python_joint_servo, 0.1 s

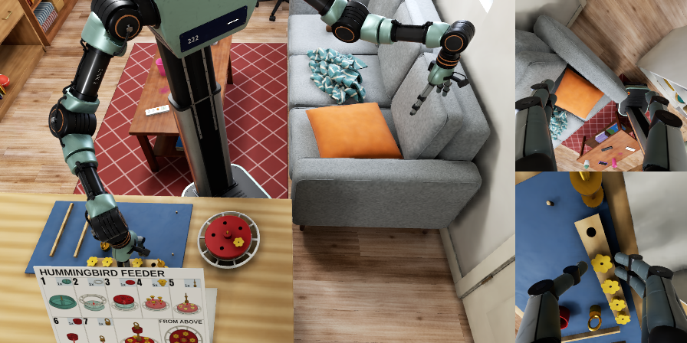R joints -7 44 79 45 -74 48, 377 -531 47, 0 0 -100, 56 -83 0, 39, tips 0 -28 145, 12 28 147, -12 27 147. L joints 45 30 57 22 -105 74, 599 488 274, 0 0 -100, 0 -100 0, 126, tips 0 75 145, 12 -74 147, -12 -74 147. Torso joints 932. Base. Camera 981 -487 1111, -48 35 -80, 61 79 -3
right.servo_j([-0.128, 0.763, 1.384, 0.781, -1.298, 0.844])
right.gripper.move(0.039)
right.move_thumb(0.000, -0.028, 0.145)
right.move_index(0.012, 0.028, 0.147)
right.move_middle(-0.012, 0.027, 0.147)
left.servo_j([0.789, 0.532, 0.999, 0.390, -1.832, 1.288])
left.gripper.move(0.126)
left.move_thumb(0.000, 0.075, 0.145)
left.move_index(0.012, -0.074, 0.147)
left.move_middle(-0.012, -0.074, 0.147)
torso.move(0.932)
base.move(0.000, 0.000, 0.000)

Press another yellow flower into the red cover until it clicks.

right.servo_j([-0.120, 0.745, 1.362, 0.764, -1.286, 0.832])
right.gripper.move(0.038)
right.move_thumb(0.000, -0.029, 0.145)
right.move_index(0.012, 0.027, 0.147)
left.servo_j([0.788, 0.533, 1.000, 0.391, -1.833, 1.289])
